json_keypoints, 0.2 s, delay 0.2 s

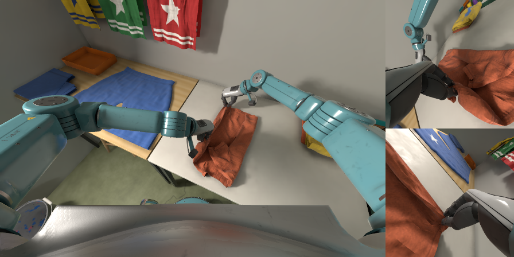R 635 -187 819, 10 -5 -99, 44 90 0, 0, tips 16 37 125, 21 51 126, 4 47 126. L 400 -47 863, 4 -4 -100, -62 78 -5, 0, tips 15 -39 125, 22 -52 126, 2 -50 125. Base. Head 0 57. Camera 139 0 1346, 54 0 -84, 0 -100 0
{"right": {"points": [623.1, -181.8, 938.5, 630.2, -196.4, 819.2, 639.1, -178.5, 819.2], "thumb": [15.8, 37.0, 125.0], "index": [21.5, 50.8, 125.8], "middle": [4.5, 47.4, 126.0]}, "left": {"points": [396.1, -42.8, 982.8, 394.2, -39.6, 862.5, 406.5, -55.3, 863.5], "thumb": [15.0, -38.6, 125.4], "index": [21.8, -51.8, 126.1], "middle": [1.7, -49.6, 124.9]}, "base": [0.0, 0.0, 0.000], "head": [0.000, 1.000]}

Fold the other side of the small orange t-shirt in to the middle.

{"right": {"points": [620.5, -186.5, 938.5, 627.6, -201.1, 819.2, 636.5, -183.2, 819.2], "thumb": [19.1, 72.7, 107.5], "index": [18.5, 28.0, 114.1], "middle": [5.4, 34.8, 118.6]}, "left": {"points": [381.8, -73.3, 978.1, 380.2, -70.8, 857.7, 394.0, -85.9, 859.0], "thumb": [19.7, -76.2, 106.5], "index": [18.1, -26.1, 112.9], "middle": [4.6, -39.8, 119.5]}, "head": [-0.003, 1.000]}
